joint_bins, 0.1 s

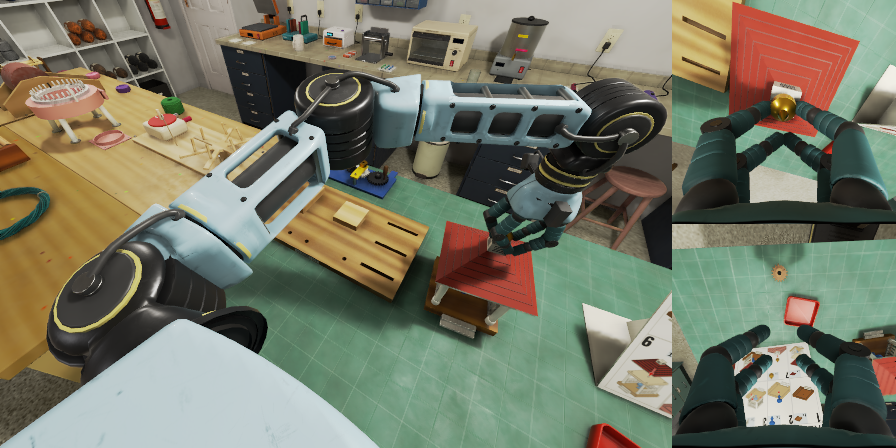R joints 146 79 -121 112 -71 109 114, 379 -369 320, 0 0 -100, -17 99 0, 26, tips 19 -22 131, 19 21 131, -19 22 131, -19 -21 131. L joints 103 13 -95 71 -78 92 2, 524 25 235, 0 0 -100, 55 -83 0, 20, tips 19 17 130, 19 -19 131, -19 -6 127, -19 5 127. Torso joints 751. Base. Camera 111 52 590, 49 46 -74, 68 -73 0

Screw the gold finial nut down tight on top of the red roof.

128 128 128 128 128 128 128 59 128 128 128 128 128 128 128 128 128 128 128 128 127 131 130 131 126 129 88 11 128 128 128 128 128 128 128 128 128 128 128 128 128 128 128 128
